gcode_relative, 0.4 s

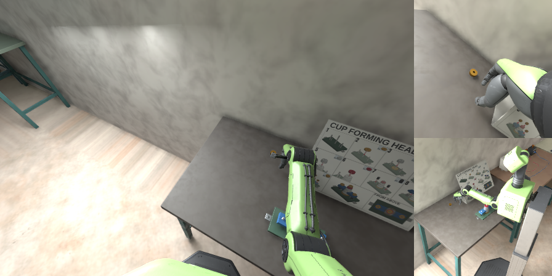R 614 -206 50, -1 0 -100, 99 -13 -1, 21, tips 15 22 125, 15 72 125, 6 43 74, -10 40 66. Base. Camera 123 18 752, 60 15 -78, 25 -97 0

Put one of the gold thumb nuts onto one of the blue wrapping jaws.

G91 G1 X51.2 Y20.1 Z-0.8 A0.0 B0.3 C3.8 S23.9
